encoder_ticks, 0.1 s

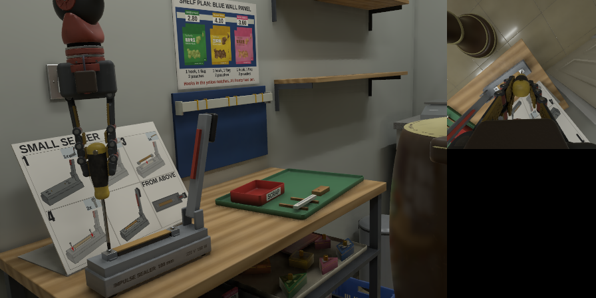R joints -52 34 22 75 0 50 -114, 447 534 241, -1 -1 -100, 23 97 -2, 30. Torso joints 354. Camera -318 636 380, 90 -41 -17, -42 -90 -5
1456,2434,2299,2899,2046,2615,746,30,354

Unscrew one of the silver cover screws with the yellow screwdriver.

1456,2436,2298,2894,2046,2619,1064,22,354
